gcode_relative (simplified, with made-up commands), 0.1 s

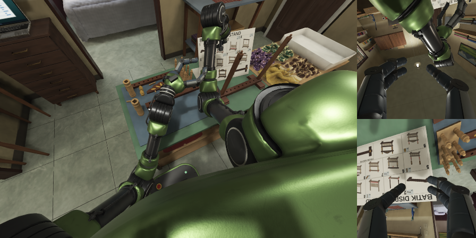R 633 -509 271, 47 -20 -86, 30 95 -6, 45, tips 0 -31 145, 12 30 147, -12 30 147. L 422 -278 362, 10 -97 23, 95 17 27, 39, tips 0 29 145, 12 -28 146, -12 -27 146. Base. Head -26 61. Camera 93 -30 673, 43 -21 -88, -43 -90 0

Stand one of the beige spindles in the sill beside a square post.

T1 G91 G1 X3.5 Y16.0 Z-14.7 A0.5 B2.8 C6.7 S44.6
T2 G91 G1 X0.0 Y0.0 Z0.0 A0.0 B0.0 C0.0 S39.7
